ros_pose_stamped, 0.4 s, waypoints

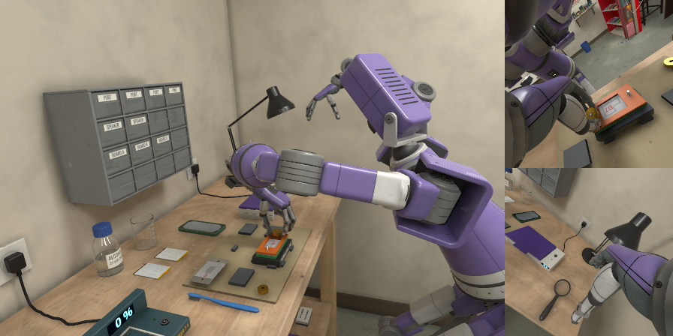R 377 -424 313, 0 0 -100, 100 0 0, 96, tips 15 -12 123, 21 106 124, 4 106 125, -13 107 122. L 465 128 65, 0 0 -100, 100 -10 0, 26, tips 23 -27 124, 25 -67 125, 6 -69 125, -10 -41 57. Base. Camera 248 986 497, 30 -92 -26, -96 -29 -8
right_pose: {position: {x: 0.3769, y: -0.4237, z: 0.3125}, orientation: {x: -0.707, y: -0.707, z: 0.000, w: 0.000}}
right_gripper: {position: 0.0960}
right_thumb: {thumb_x: 0.0149, thumb_y: -0.0120, thumb_z: 0.1231}
right_index: {index_x: 0.0211, index_y: 0.1056, index_z: 0.1242}
right_middle: {middle_x: 0.0039, middle_y: 0.1063, middle_z: 0.1253}
right_ring: {ring_x: -0.0126, ring_y: 0.1067, ring_z: 0.1216}
left_pose: {position: {x: 0.4646, y: 0.1283, z: 0.0651}, orientation: {x: -0.740, y: -0.673, z: 0.000, w: 0.003}}
left_gripper: {position: 0.0264}
left_thumb: {thumb_x: 0.0227, thumb_y: -0.0267, thumb_z: 0.1242}
left_index: {index_x: 0.0248, index_y: -0.0670, index_z: 0.1252}
left_middle: {middle_x: 0.0057, middle_y: -0.0691, middle_z: 0.1251}
left_ring: {ring_x: -0.0098, ring_y: -0.0414, ring_z: 0.0572}
base: {forward: 0.0000, left: 0.0000, turn_left: 0.000}

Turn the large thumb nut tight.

right_pose: {position: {x: 0.3769, y: -0.4231, z: 0.3127}, orientation: {x: -0.707, y: -0.707, z: 0.000, w: 0.000}}
left_pose: {position: {x: 0.4644, y: 0.1289, z: 0.0648}, orientation: {x: -0.428, y: -0.904, z: -0.001, w: 0.002}}
left_gripper: {position: 0.0357}
left_thumb: {thumb_x: 0.0152, thumb_y: -0.0210, thumb_z: 0.1242}
left_index: {index_x: 0.0237, index_y: -0.0725, index_z: 0.1251}
left_middle: {middle_x: 0.0057, middle_y: -0.0723, middle_z: 0.1250}
left_ring: {ring_x: -0.0097, ring_y: -0.0402, ring_z: 0.0651}
